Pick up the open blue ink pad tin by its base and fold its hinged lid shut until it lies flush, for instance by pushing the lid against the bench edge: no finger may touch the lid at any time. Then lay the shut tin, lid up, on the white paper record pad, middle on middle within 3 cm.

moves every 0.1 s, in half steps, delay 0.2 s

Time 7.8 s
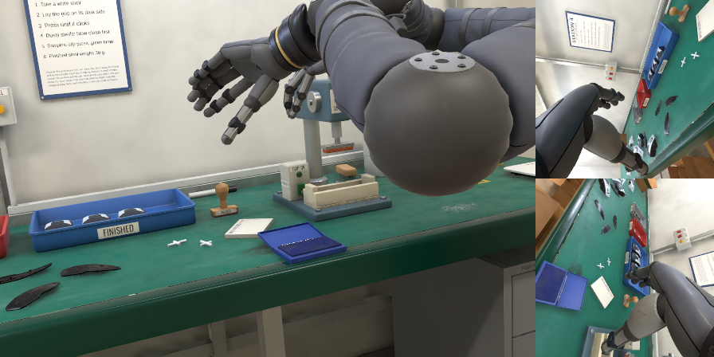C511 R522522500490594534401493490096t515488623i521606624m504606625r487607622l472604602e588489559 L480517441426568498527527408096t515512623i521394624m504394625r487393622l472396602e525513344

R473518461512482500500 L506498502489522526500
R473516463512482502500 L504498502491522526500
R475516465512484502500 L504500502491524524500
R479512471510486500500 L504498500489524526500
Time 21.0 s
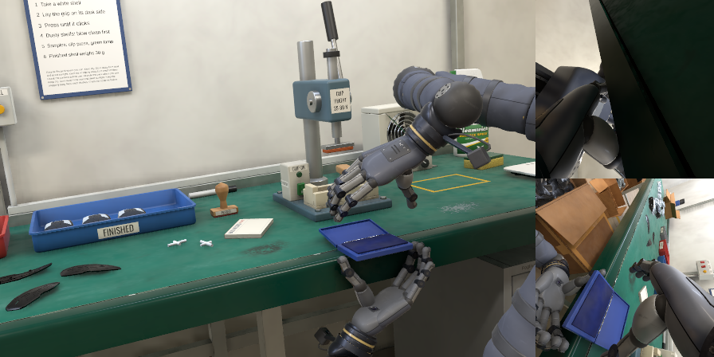C511 R539565480481587547405497468096t515475616i521619616m503619617r487620614l472615595e576519546 L540583478499400505404499470096t515524616i521382617m504382618r487381614l471385594e554611399

Lt500488506i500513507m500511507r500513507l501511508
Lt500488507i500512507m500511507r500513506l501511508
Li500511505m500512504r500512504l500510507
Lt500502498i500499499m500499499r500503501l500503502
Lt500500498i500500499
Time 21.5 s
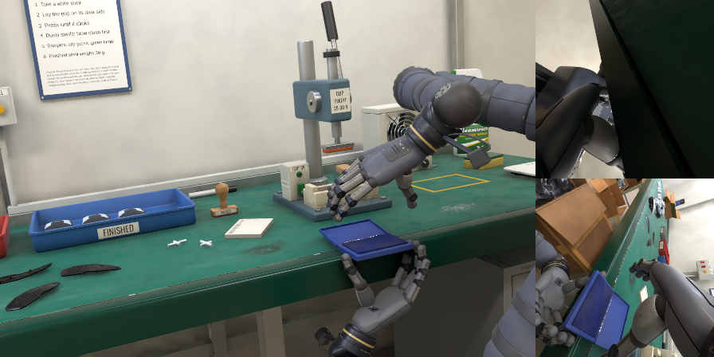C511 R539565480481587547405497468096t515475616i521619616m504619617r487620614l472615595e576519546 L540583478499400505404499470096t515516621i521392623m504391624r487392620l472394601e554611399

Lt500495500i500501500m500498499
Lt500496501i500503501m500501500
hold
Li500504501
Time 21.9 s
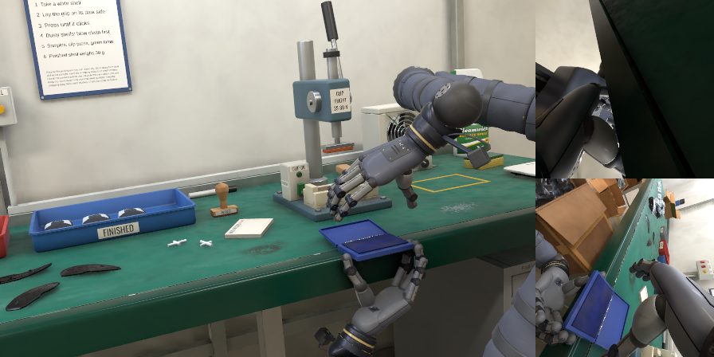C511 R539565480481587547405497468096t515475616i521619616m504619617r487620614l472615595e576519546 L540583478499400505405499470096t515516620i521393623m504390623r487395621l472397603e554611399

hold
Lt500495501i500506503m500504502r500502500l500501501
hold
Lr500502500
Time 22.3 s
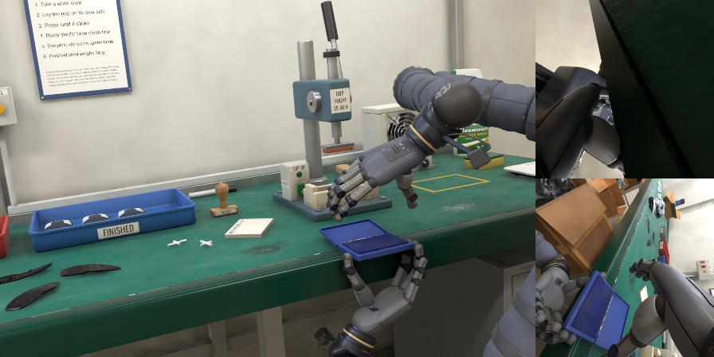C511 R539565480481587547405497468096t515475616i521619616m503619617r487620614l472615595e576519546 L540583478499400505404499470096t515515620i521393623m504391623r487395621l472397603e554611399

Lt500495502i500508503m500504501r500502500l500501501
hold
Li499507502
hold
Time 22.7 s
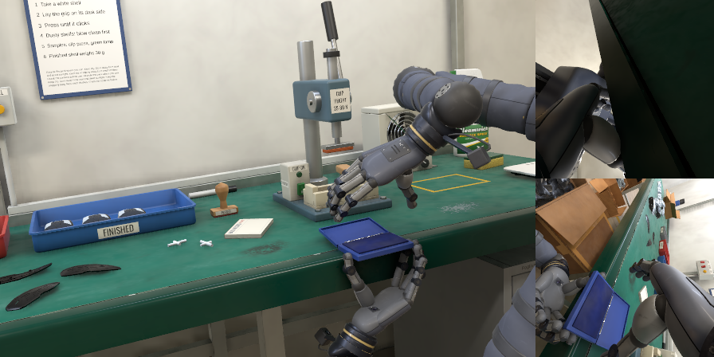C511 R539565480481587547405497468096t515475616i521619616m503619617r487620614l472615595e576519546 L540583478499400506405499470096t515515621i521393624m504393625r487398621l472398604e554611398

hold
R504492502498504500500 L500494500
R508482504496510500500 L502488496
R514468506492518500500e508470498 L506480486500500500500
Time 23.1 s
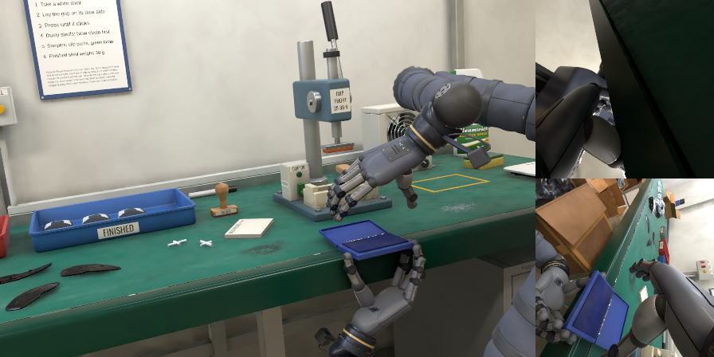C511 R539565480481587547405497468096t515475616i521619616m503619617r487620614l472615595e576519546 L540583478499400506405499470096t515515621i521393624m504393625r487398621l472401605e554611399

R520456507490524498500e516446495 L511476472496500500500
R522450509488530498500e524434495 L516484454492498498500
R522448509486532500500e528436495 L520492439488498496500
R520456509486534500500e528440493 L522498437484498495500
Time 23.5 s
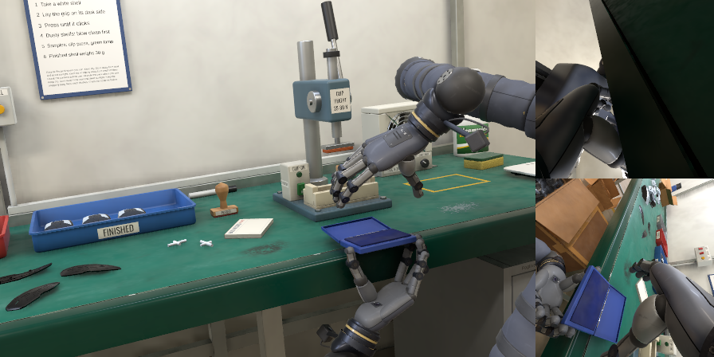C511 R542559482488589544402496481096t515475616i521619616m504619617r487620614l472615595e578512546 L541579475499400507405499470096t515514622i521393624m504393625r487398621l472401605e554612393

R518470509486532500500e526448491 L522502445482498493500
R514480506486532500500e524456491 L515504460478498491500
R512488506486532500500e522458489 L509506476472500491500
R510492506488532498500e522460489 L504508488470500489500
